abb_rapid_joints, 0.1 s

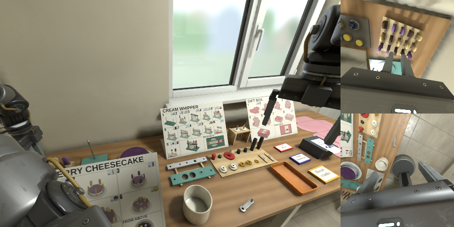R joints 150 -13 -144 73 -28 74 -170, 526 1 1168, 0 0 -100, 0 -100 0, 110. L joints 19 128 -81 88 -33 38 -143, 77 792 912, 0 0 -100, 62 79 0, 22. Torso joints 634. Base. Camera 119 58 1358, 68 57 -47, 64 -77 0
T_ROB_R: MoveAbsJ [150.5,-13.1,-143.9,72.9,-28.4,74.0,-170.0], vmax, fine, tool0;
T_ROB_R: g_MoveTo 110.0;
T_ROB_L: MoveAbsJ [18.5,128.0,-81.3,88.2,-32.7,37.5,-143.4], vmax, fine, tool0;
T_ROB_L: g_MoveTo 21.5;
Set_torso [633.9];
Set_base [0.0,0.0,0.0];

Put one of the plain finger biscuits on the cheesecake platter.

T_ROB_R: MoveAbsJ [150.5,-13.2,-143.8,72.9,-28.5,74.1,-169.9], vmax, fine, tool0;
T_ROB_L: MoveAbsJ [15.8,122.1,-80.3,81.0,-31.4,38.8,-145.6], vmax, fine, tool0;
